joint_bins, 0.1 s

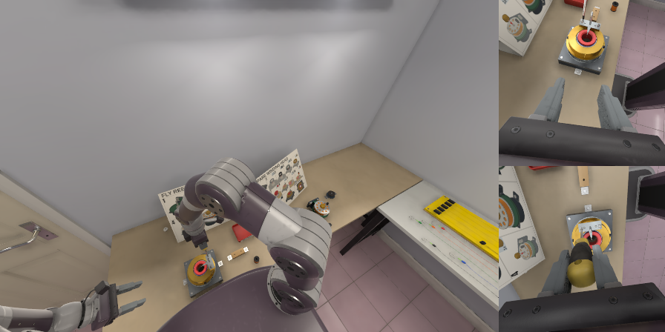R joints -35 10 45 95 0 30 -58, 346 10 262, 1 1 -100, -100 -5 -1, 32. L joints 48 21 58 90 45 51 7, 295 263 206, 13 -69 -72, -99 -13 -5, 50. Torso joints 861. Base. Camera 16 -35 941, 65 -33 -69, -45 -89 0

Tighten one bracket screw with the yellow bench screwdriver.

129 128 128 128 129 127 82 1 128 128 128 128 128 128 128 136 128 128 128 128
